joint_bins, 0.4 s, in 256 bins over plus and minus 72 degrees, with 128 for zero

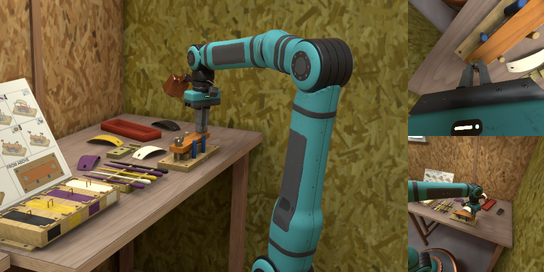R joints 52 -13 114 0 79 -7, 346 -363 82, 0 1 -100, 71 70 0, 14. Camera 78 1524 590, 13 -95 -27, -99 -14 3

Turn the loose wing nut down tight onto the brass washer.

128 128 128 128 127 180 0
